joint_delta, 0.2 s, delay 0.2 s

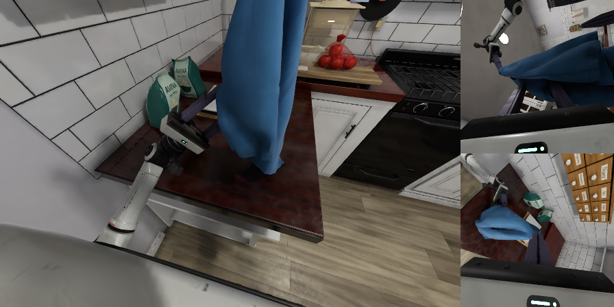R joints 141 12 -78 50 -64 91 -66, 480 14 1464, 49 52 -71, 65 32 68, 3. L joints 5 16 -2 108 136 -52 1, 469 106 1132, 34 -73 59, 25 -53 -81, 61. Torso joints 358. Base. Head 14 49. Camera 146 19 1324, 64 16 -75, 25 -97 0

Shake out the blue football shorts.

R500501500500500500500501 L503500497502497505503498 B500500500 E501499
